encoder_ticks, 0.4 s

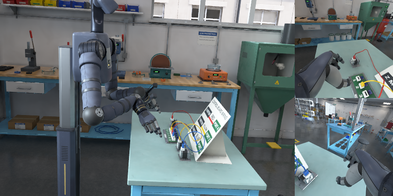R joints 11 39 -54 123 -25 -109 130, 431 -259 154, 51 -6 -86, 25 -94 21, 38, tips 15 10 124, 15 83 125, 6 44 74, -10 40 66, -21 39 59. L joints 3 13 -45 115 -46 -112 136, 427 185 152, 63 10 -77, 10 -99 -4, 38, tips 15 -11 124, 15 -83 125, 6 -44 74, -10 -40 66, -21 -40 59. Torso joints 889. Base. Camera 416 -1629 679, -4 97 -24, 100 5 6
2175,2488,1438,3447,1768,813,3524,38,15,10,124,15,83,125,6,44,74,-10,40,66,-21,39,59,2078,2194,1542,3353,1527,775,3601,38,15,-11,124,15,-83,125,6,-44,74,-10,-40,66,-21,-40,59,889,0,0,2048

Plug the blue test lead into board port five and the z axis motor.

2168,2499,1433,3455,1766,812,3517,38,15,10,124,16,83,125,7,43,74,-10,41,66,-21,39,59,2078,2194,1542,3354,1526,774,3600,37,15,-11,124,15,-83,125,6,-44,74,-10,-40,66,-22,-40,59,888,0,0,2048
